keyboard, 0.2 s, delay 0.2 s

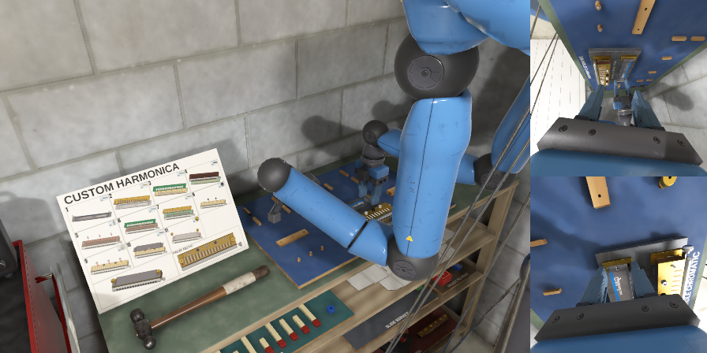R 297 712 1047, 0 100 0, 53 0 -85, 43. L 112 588 859, 50 68 53, -51 -26 82, 50. Base. Camera 757, -2 51 86, 100 5 0

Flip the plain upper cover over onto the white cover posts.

R> w1 x6
